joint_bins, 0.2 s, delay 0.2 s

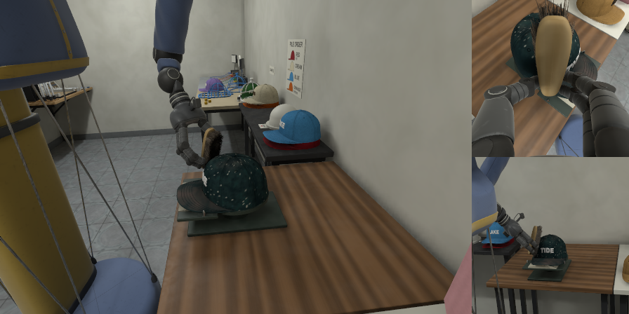R joints 100 -15 -143 117 -75 -18 -2, 583 -55 158, 44 -45 -78, -72 -70 0, 31, tips 0 -27 176, 15 26 177, -15 27 177. Torso joints 894. Base. Camera 723 -715 469, -7 90 -42, 100 7 -3

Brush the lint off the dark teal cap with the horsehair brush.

123 143 124 142 123 89 103 28 128 128 128 128 128 128 128 128 128 127 128 128 128
